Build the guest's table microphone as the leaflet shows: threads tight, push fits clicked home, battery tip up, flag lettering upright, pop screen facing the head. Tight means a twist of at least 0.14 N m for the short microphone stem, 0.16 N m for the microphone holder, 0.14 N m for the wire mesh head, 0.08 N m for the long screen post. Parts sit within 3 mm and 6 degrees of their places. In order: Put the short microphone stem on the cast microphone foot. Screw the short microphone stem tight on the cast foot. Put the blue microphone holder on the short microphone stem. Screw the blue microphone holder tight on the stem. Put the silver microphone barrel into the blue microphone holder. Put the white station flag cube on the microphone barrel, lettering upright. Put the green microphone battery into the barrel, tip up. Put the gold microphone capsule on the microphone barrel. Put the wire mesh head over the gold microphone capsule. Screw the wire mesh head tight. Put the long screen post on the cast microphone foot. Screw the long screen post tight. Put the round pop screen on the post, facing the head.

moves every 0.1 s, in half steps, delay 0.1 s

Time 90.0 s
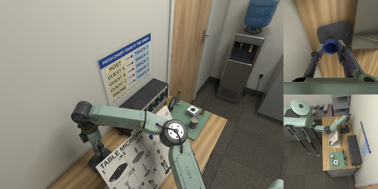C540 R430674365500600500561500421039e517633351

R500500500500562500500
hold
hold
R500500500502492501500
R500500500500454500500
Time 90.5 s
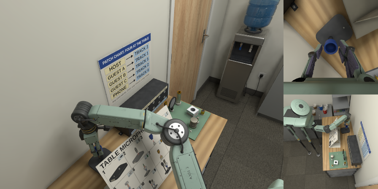C540 R430674365500600500528500404050e518630350

R500500500500414500500
R500502500500394500500
R500500500500390500500
R500500500500392500500
R500500500500390500500
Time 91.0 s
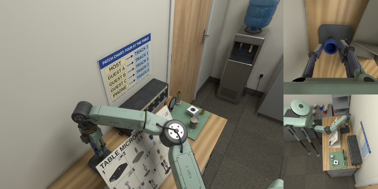C540 R430674365500600500591500459050e517634352

R500500500500392500500
R500500500500390500500
R500500500500392500500e492524509
R500500500501400498500
R498500499500438500500
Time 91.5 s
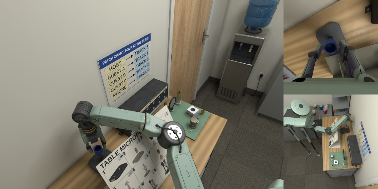C540 R430674365500600500583500556050e516640354

R500500500500480500500
hold
R500500500500500500485
hold
hold
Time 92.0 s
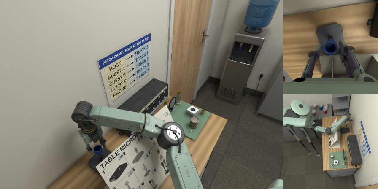C540 R430674365500600500571500570047e515641355

hold
hold
hold
R502500501500508500495
R502500501500546500500
